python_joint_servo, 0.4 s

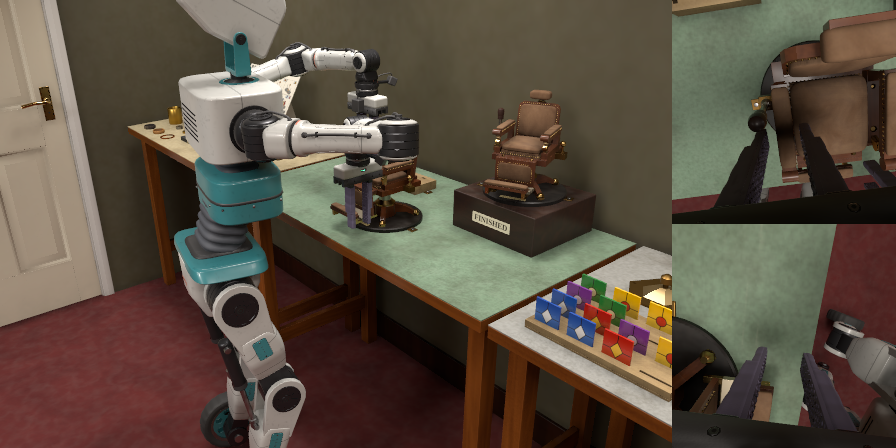R joints 94 45 -103 130 -94 81 -16, 325 -151 66, 0 1 -100, -98 -21 0, 40. L joints 103 18 -90 91 102 -94 86, 447 35 196, 0 0 -100, 22 -98 0, 37. Torso joints 387. Base. Camera -349 -1596 753, 35 85 -40, 92 -40 -4
right.servo_j([1.642, 0.781, -1.789, 2.276, -1.640, 1.405, -0.288])
right.gripper.move(0.040)
left.servo_j([1.797, 0.311, -1.564, 1.589, 1.785, -1.639, 1.506])
left.gripper.move(0.037)
torso.move(0.387)
base.move(0.000, 0.000, 0.000)

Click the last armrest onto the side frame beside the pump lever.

left.servo_j([1.797, 0.310, -1.558, 1.578, 1.794, -1.647, 1.489])
left.gripper.move(0.000)
